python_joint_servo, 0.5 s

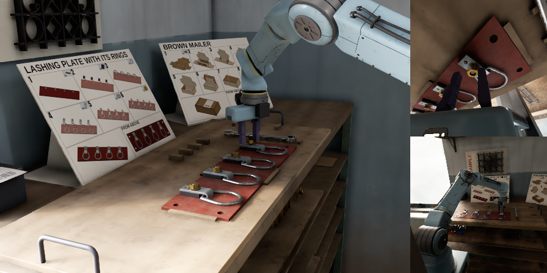R joints 3 60 -45 74 22 75 140, 626 -272 871, -1 0 -100, -54 -84 1, 32. Torso joints 494. Base. Camera 256 816 1187, 41 -87 -26, -91 -42 -2
arm.servo_j([0.057, 1.047, -0.782, 1.288, 0.382, 1.302, 2.437])
arm.gripper.move(0.032)
torso.move(0.494)
base.move(0.000, 0.000, 0.000)

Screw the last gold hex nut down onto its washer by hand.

arm.servo_j([0.131, 1.028, -0.652, 1.235, 0.259, 1.279, 2.038])
